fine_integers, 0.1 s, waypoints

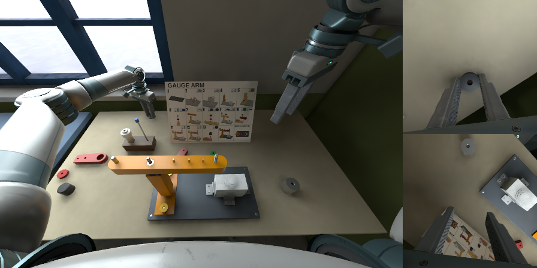R 430 -240 304, 0 0 -100, -57 82 0, 57. L 752 312 8, 0 0 -100, 45 89 0, 33. Base. Head 0 50. Camera 133 0 569, 64 0 -77, 0 -100 0
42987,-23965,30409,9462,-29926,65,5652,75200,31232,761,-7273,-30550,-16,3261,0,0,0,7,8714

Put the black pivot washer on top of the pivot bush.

42970,-24043,30409,9628,-29873,41,5652,75125,31237,1822,-7277,-30597,6,2320,55,-19,-2,-4,8713
